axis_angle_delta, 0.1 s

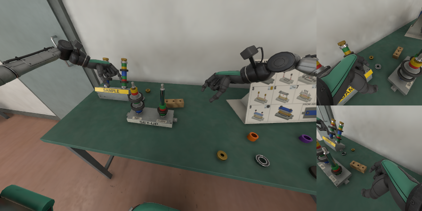R 566 -94 167, -18 47 -86, 93 37 0, 39, tips 15 9 124, 15 84 125, 6 44 74, -10 41 64, -22 40 58. L 598 376 171, -18 -47 -87, -94 35 0, 46, tips 15 -5 124, 15 -88 126, 6 -44 74, -10 -40 66, -22 -39 60. Base. Head 13 33. Camera 159 20 445, 71 19 -67, 23 -97 -4

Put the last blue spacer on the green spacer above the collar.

right position: 0.8 -5.4 1.7; thumb: 0.0 0.0 0.0; index: 0.0 0.0 0.0; middle: 0.0 0.0 0.1; ring: 0.0 0.0 0.1; little: 0.0 0.0 0.0
left position: 0.0 0.0 0.0; gripper: 4.6; thumb: 0.0 0.0 0.0; index: 0.0 0.0 0.0; middle: 0.0 0.0 0.0; ring: 0.0 0.0 0.0; little: 0.0 0.0 0.0
